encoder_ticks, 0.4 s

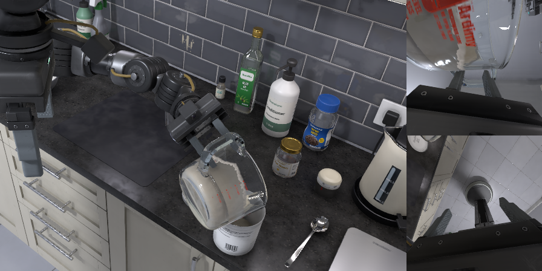R joints 159 -2 -122 103 -34 59 -154, 388 7 1340, 0 0 -100, 0 -100 0, 110. L joints 68 41 -67 85 -17 31 34, 668 113 1209, 28 -96 -1, 79 23 58, 40. Torso joints 831. Camera 488 -435 1679, 20 77 -61, 98 -18 10
3855,2022,656,3222,1666,2718,301,110,2818,2519,1283,3013,1851,2396,2439,40,831

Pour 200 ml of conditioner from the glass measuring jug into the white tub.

3857,2023,659,3225,1666,2717,303,110,2819,2521,1284,3019,1851,2393,2439,80,831
